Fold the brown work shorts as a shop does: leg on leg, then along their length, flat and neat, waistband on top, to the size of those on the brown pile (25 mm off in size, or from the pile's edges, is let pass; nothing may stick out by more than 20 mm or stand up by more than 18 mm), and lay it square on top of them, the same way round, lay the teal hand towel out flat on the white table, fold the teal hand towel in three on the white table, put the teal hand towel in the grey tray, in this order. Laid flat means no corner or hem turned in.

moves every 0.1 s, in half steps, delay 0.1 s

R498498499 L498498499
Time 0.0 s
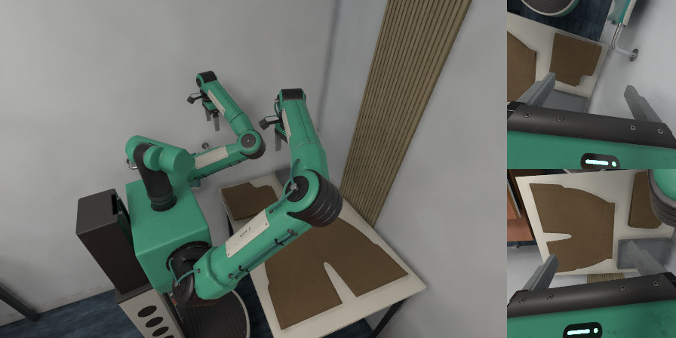C537 R526628436500600500454500589110e527589344 L446639524500600501454499589110e493626456

R498494499 L498494499
R497484498e503488504 L498484499e502488501
R497468498e503470502 L497468498e503472499
R497456498e503460504 L497456498e502460501
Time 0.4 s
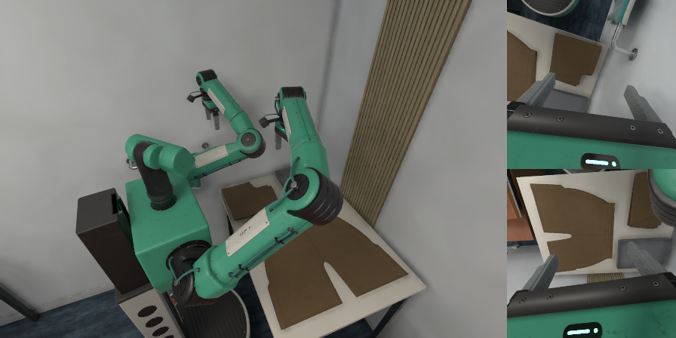C537 R526626437500600500454500589110e526588344 L446637524499600501454499589110e493625457

R497448496e500458504 L497448498e499456502
R498448499e500460504 L498448499e499458502
R498456499e502462505 L498456499e502462501
R498458499e503462504 L498458499e502464501
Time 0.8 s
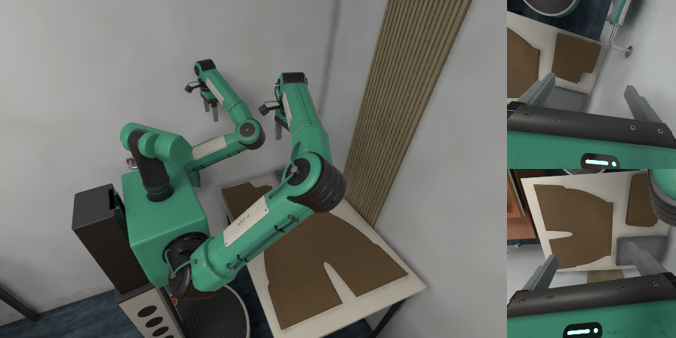C537 R526615436500600500454500589110e526578344 L446626524500600501454499589110e493615457

R499458497e503462504 L499458497e503462499
R498458499e503462504 L497460496e501462498
R497458498e503462504 L497458498e502462501
R497458498e503462504 L497456498e502462501
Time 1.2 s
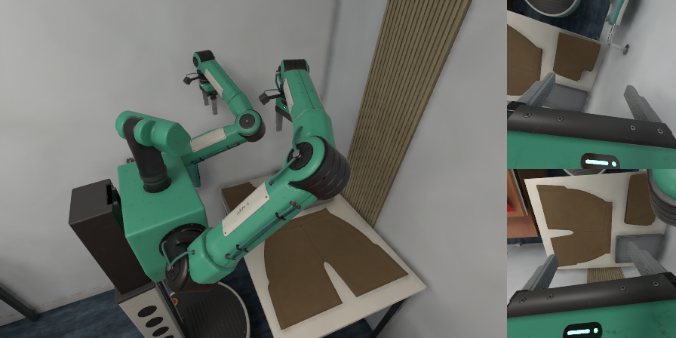C537 R526606437500600500454500589110e526569344 L446617524500600501454499589110e493606457

R498462499e503462502 L498462499e503466499
R499474497e506468501 L498476499e504474497
L498490499
hold
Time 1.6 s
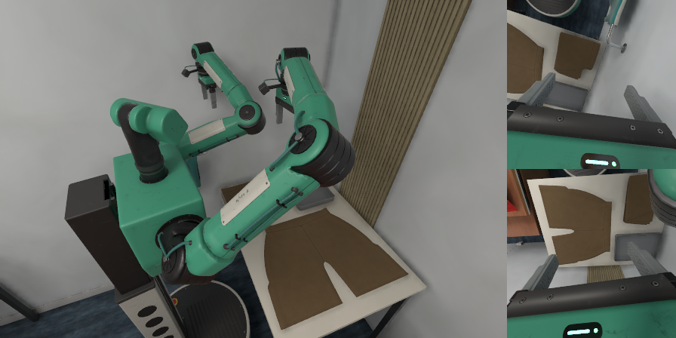C537 R526599436500600500454500589110e526561344 L446610524500600501454499589110e493598456

hold
hold
hold
hold
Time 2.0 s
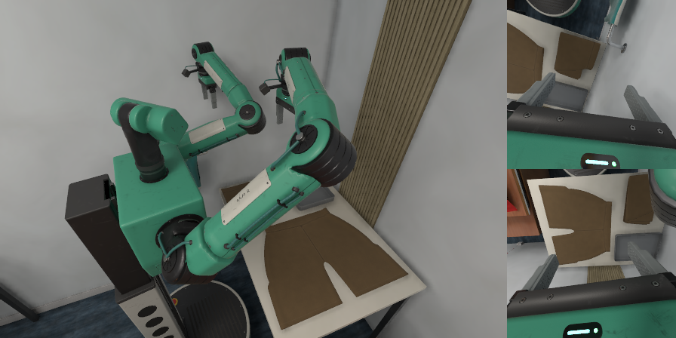C537 R527600436500600500454500589110e527560344 L446611524499600501454499589110e493597456

R496500500
R496506503503502504500
R495512504503504506500
R495518504504504509500
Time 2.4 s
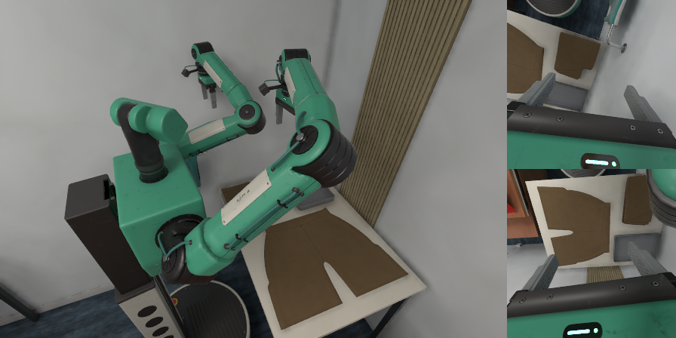C537 R526601437498600501455498589110e527561344 L446610524500600501454499589110e493597456

R493522508507506513500
R490528510509508517500e532534500
R487534511508510518500e538542498
R486538513509512521500e539546496
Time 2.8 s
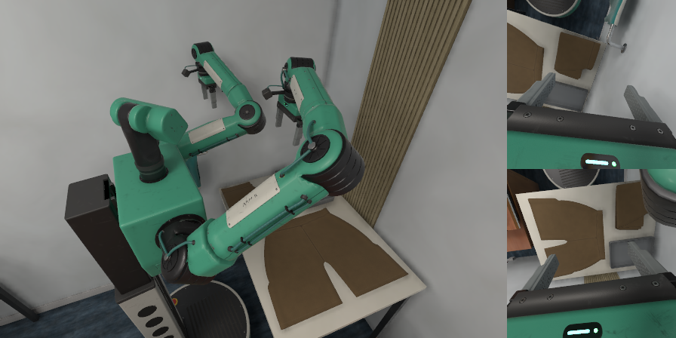C537 R525607439488599507460489591110e532565343 L446610524500600501454499589110e493597456

R482540515510514526500e540550495
R480542516510516531500e543558492
R478542515511520534500e544564490
R476542514509522537500e545572486
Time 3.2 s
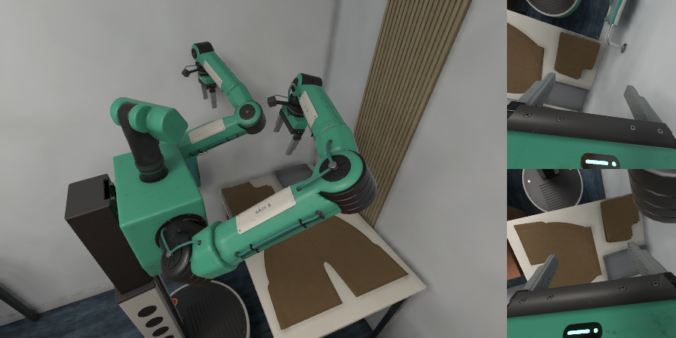C537 R521616443469594516474476594110e540576342 L446610524500600501454499589110e493597456

R474542513509524542500e543578485
R474540510508526543500e540584481
R474534510506530547500e538588478
R476532510502532549500e534594476
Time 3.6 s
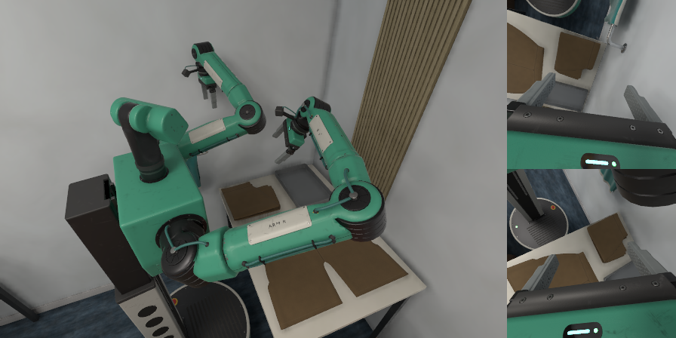C537 R516625446446579530502466594110e549592338 L446610524500600501454499589110e493597456

R478528506500534553500e530600471
R482526504498534556500e524602465
R487522502496536557500e517600461
R494520499494536561500e510600457
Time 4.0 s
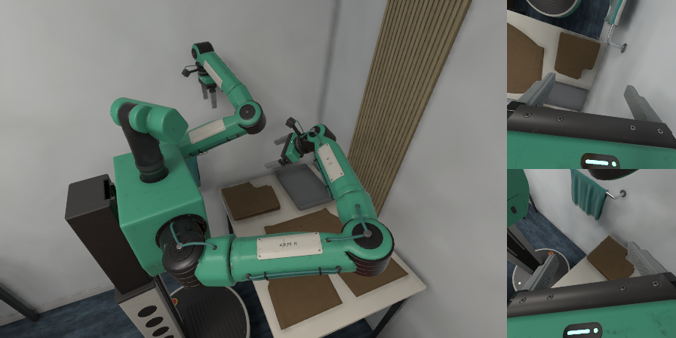C537 R512631447429553546539476589110e555612331 L446610524500600501454499589110e493597456

R497520496490536563500e504602452
R504520493487536564500e497602452
R512520491486538566500e489600450
R518524487484536566500e482594442
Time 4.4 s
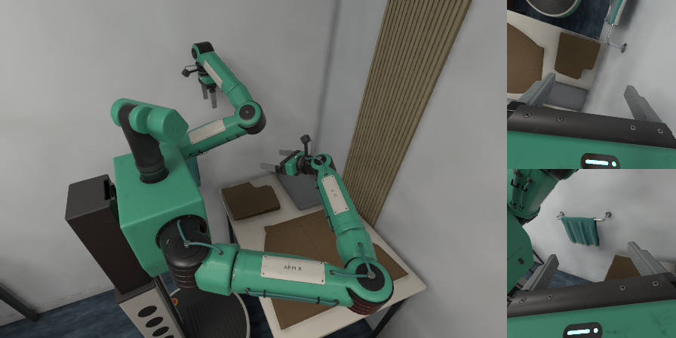C537 R513636446426522564567509574110e556634320 L446610524499600501454499589110e493598456

R521526482483534568500e475588442
R525530480481534567500e469584444
R529534477479534566500e464576441
R531538474479532566500e460568436
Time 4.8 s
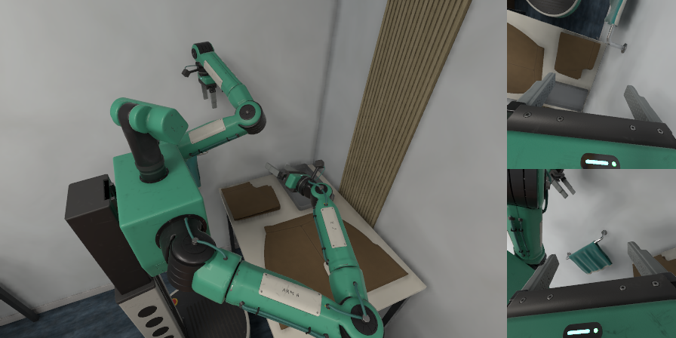C537 R519642442441497581567554551110e551652307 L446610524499600501454499589110e493597456

R533542470481530567500e457558437
R532548467480530564500e455550438
R529552464478530563500e452544443
R526554462479528562500
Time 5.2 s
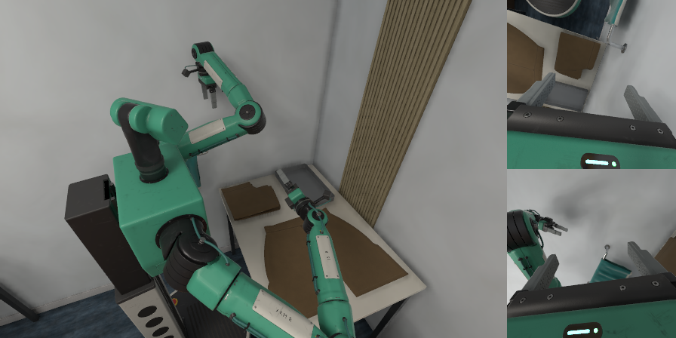C537 R527653435466488593539588526110e541665293 L446610524499600501454499589110e493597456

R521556462481526558500
R518558460482526556500
R514558458481526554500
R510556457483524550500
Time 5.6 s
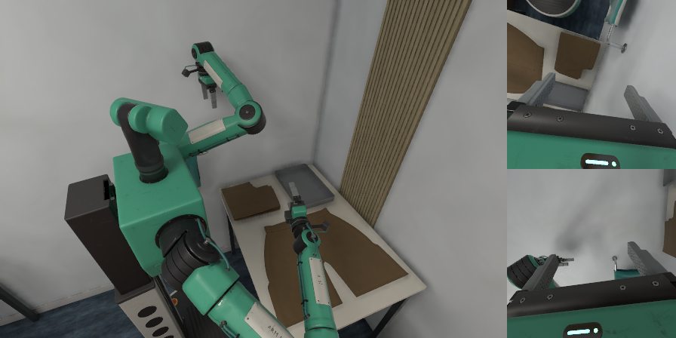C537 R532666426491492599499600508110e531670280 L446610524499600501454499589110e493597456

R507554458485522547500
R504554461485522544500
R499550461484520541500e470494467
R496546461486518538500e475488470
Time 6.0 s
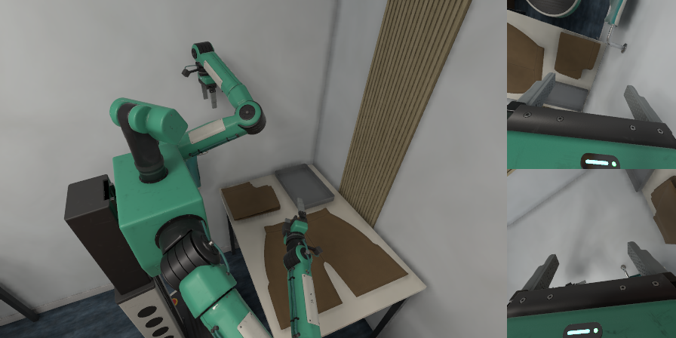C537 R534678417509504600464593499110e522672271 L446610523499600501454499589110e493597456

R494542465489518533500e478488474
R493538468489516528500e480490478
R492532470491514525500e483488481
R491528475490512522500e486490483
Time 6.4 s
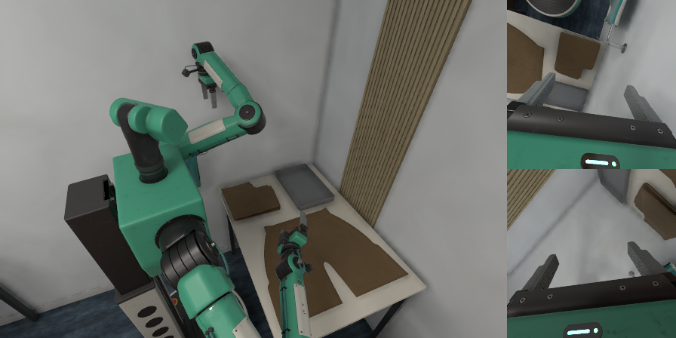C537 R534687409519516597442582498110e516670264 L446610523499600501454499589110e493598456

R491522479492510518500e489492487
R492518482494508515500
R493512487495506509500
R493508492497504505500
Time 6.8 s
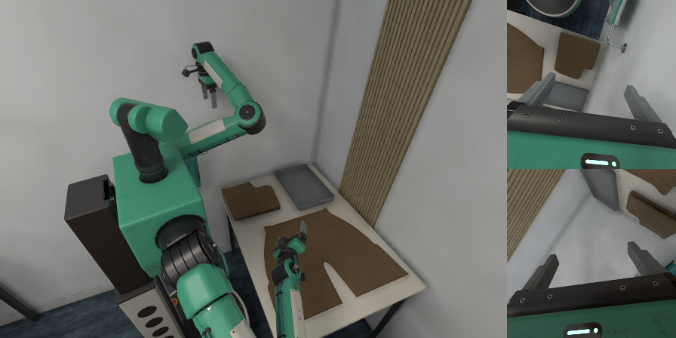C537 R533692404523524594432573498110e513667261 L446610523499600501454499589110e493598456

R496504495498502503500
hold
R497498501
hold
hold
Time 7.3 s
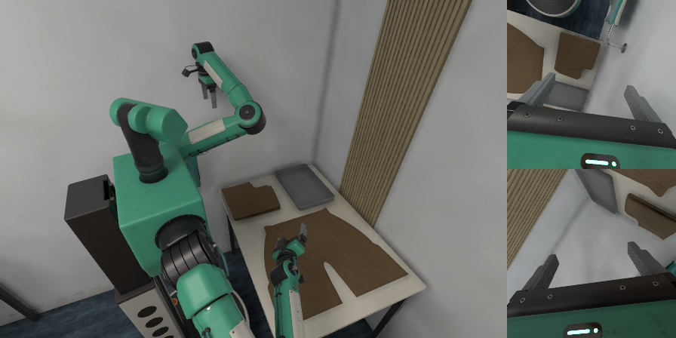C537 R532693404524526594430572498110e512667260 L446610523499600501454499589110e493598456

hold
hold
R495496502
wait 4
R498502503501504503500
R498504508502508505500
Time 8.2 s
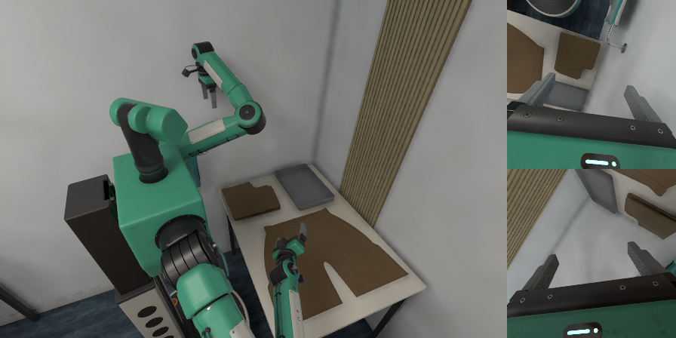C537 R532693404524526594430572498110e512667260 L446610523499600501454499589110e493598456

R500508509503512511500
R501512510503516515500e483548514
R504516509504520518500e474562518
R506522506503524523500e463572521
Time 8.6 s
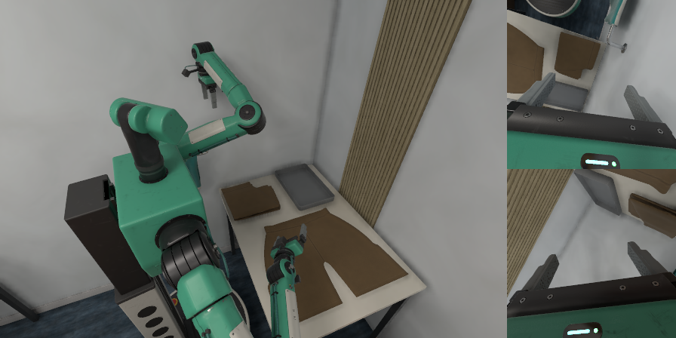C537 R533695405530526592425566506110e510674262 L446610523499600501454499589110e493597456

R507528499503530527500e449578522
R509536489501536531500e436580524
R510544478501540535500e423582523
R510552466500542537500e408580524
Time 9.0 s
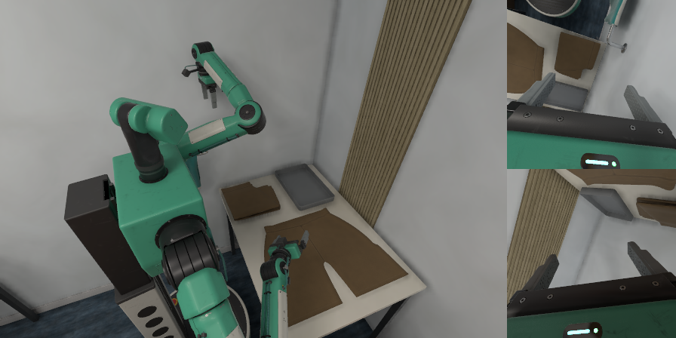C537 R535701405544531584417549525110e499690266 L446610524499600501454499589110e493597456

R506562453498546540500e394572526
R500572438494550543500e385562525
R492578424492550543500e378552526
R482580414490550543500e373542525
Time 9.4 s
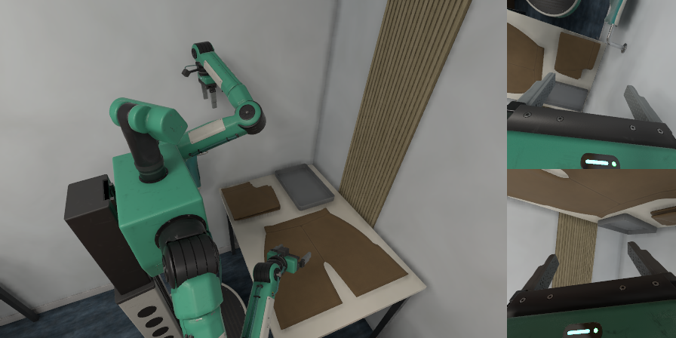C537 R537715394557548566419523553110e476705271 L446610524499600501454499589110e493597456

R470582406490550543500e373530525
R460578404488548542500e381516525
R453572407487544539500e392506525
R450562413488538534500e404500524
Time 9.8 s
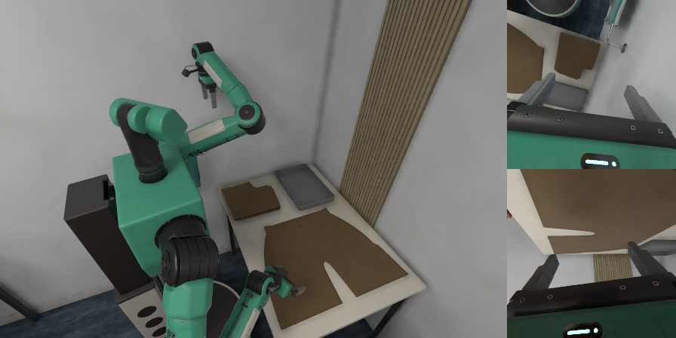C537 R531733374557571541439504579110e449711275 L446610524499600501454499589110e493598456

R450552422488532530500e417498522
R455538436489526524500e435496518
R463528452491520516500e453494515
R475516470494514510500e472496509
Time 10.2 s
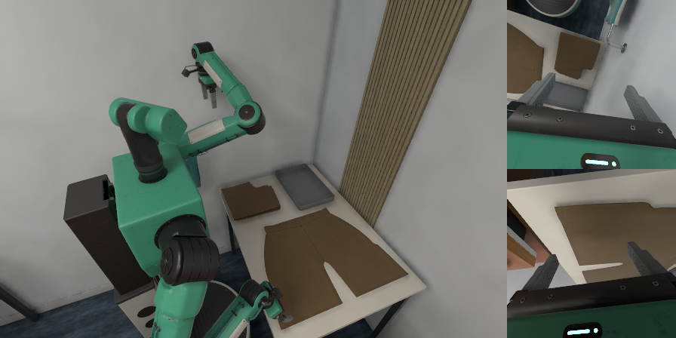C537 R521745357547586522460499591110e430710279 L446610524499600501454499589110e493598456

R489506487e490500506
hold
R498498499
hold
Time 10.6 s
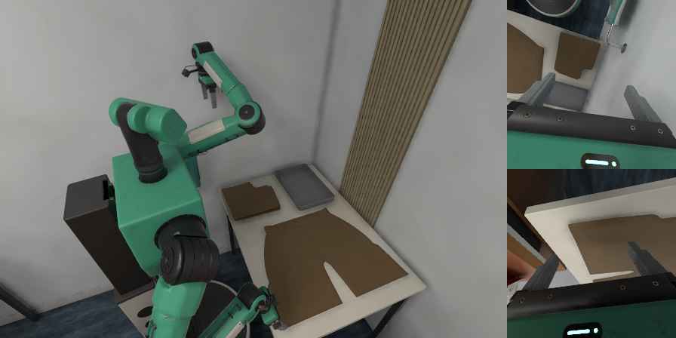C537 R517748353544588517465500594110e426709280 L446610524499600501454499589110e493598456

L496498500500500500497
L481502501500500509500
L461508504501498523500
L450510504500496532500
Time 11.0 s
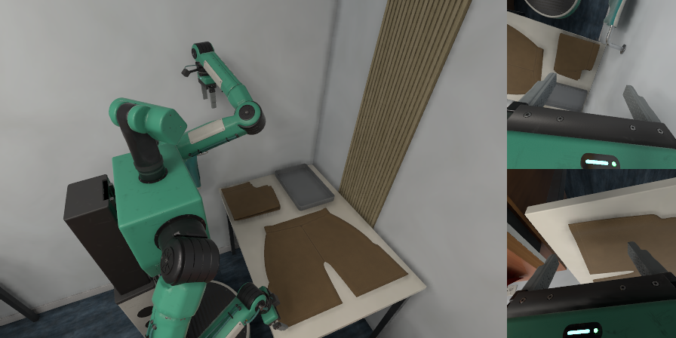C537 R517747353544588517465500594110e426709280 L444610524497600501454498589107e494598457

L446506502499496534495
L445502499499498534500
L447498496497498535500
L451494493496498537500e507530504
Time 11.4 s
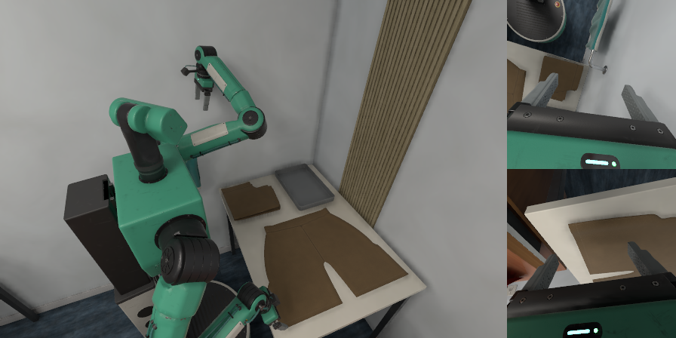C537 R517747353544588517465500594110e426709280 L434612524472596500453486587102e496605459

L454490492494498536495e509540509
L457486487494498536500e508558523
L459482486494498536500e507572533
L462480486492496535500e505572532
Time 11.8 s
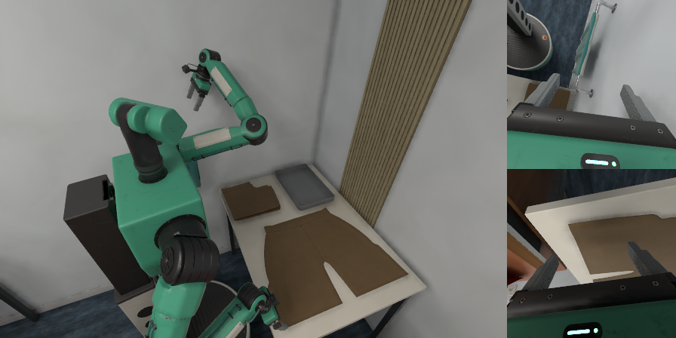C537 R517747353544588517465500594110e426709280 L424610522448585496457478587097e497614462

L466476483492496535495e501570531
L472474480489496535500e498576533
L476470477489496535497e494574531
L480468478489496535500e491572529
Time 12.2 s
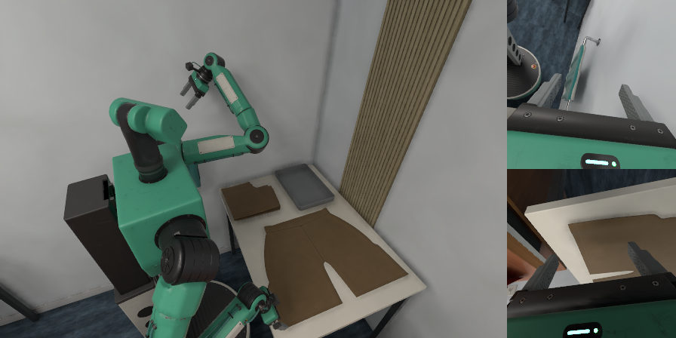C537 R517747353544588517465500594110e426709280 L418605518428568489461472588092e498630469

L486468476488494534500e488574530
L491468475488494534500e486566524
L496464475488494534495e487560520
L502462471486492533500e488556509
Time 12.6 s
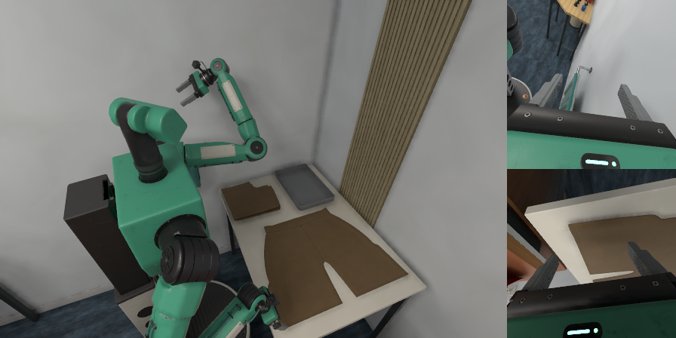C537 R517747353544588516465500594110e426709280 L415598513413546481465470589089e495645475

L507464472486492533500e488550505
L511466472487492532500e486554504
L517466470487490532495e478564515
L524466470486490533500e476562514
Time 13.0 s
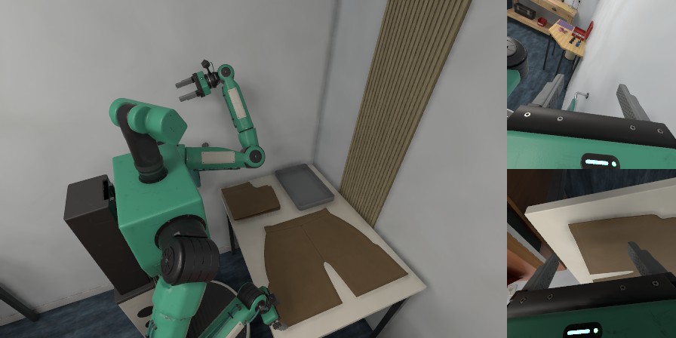C537 R517747353544588517465500594110e426709280 L417590507406521473468471590084e493656477

L528470470484488532497
L534470468485488531500
L537472466487488532500
L542476466488486530500
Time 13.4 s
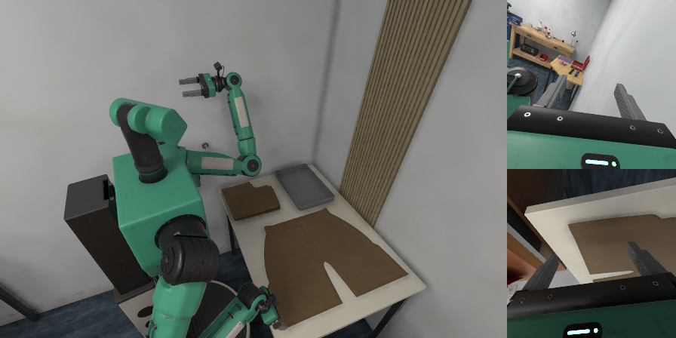C537 R517747353544588516465500594110e426709280 L424584500407495464467473590076e488668477

L545480468486484529495
L552484469486484529500
L554488468488484530500
L557490468489482528500e480542482
